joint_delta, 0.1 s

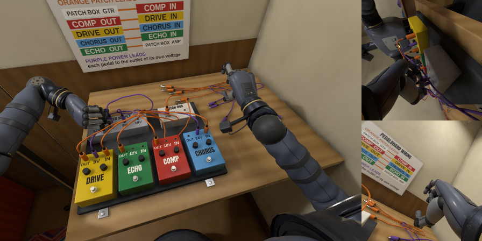R joints -4 41 1 139 -10 -42 48, 521 -285 161, 86 0 -50, 50 -1 86, 34, tips 15 13 110, 15 81 111, 7 43 74, -10 40 66, -22 39 60. L joints 62 29 -50 63 129 -105 -159, 535 95 82, 7 -90 -43, 100 8 -1, 0, tips 17 -36 106, 19 -55 109, 7 -45 63, -10 -43 56, -22 -42 50. Torso joints 585. Base. Head -16 48. Camera 125 -23 475, 64 -19 -74, -28 -96 0

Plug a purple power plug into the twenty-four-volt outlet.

R501500499500500499500499t500500500i500500499m500500499r500500499l500500500 L499502501497499495496500t503484490i504515490m500500500r500500500l501500500 B500500500 E500500
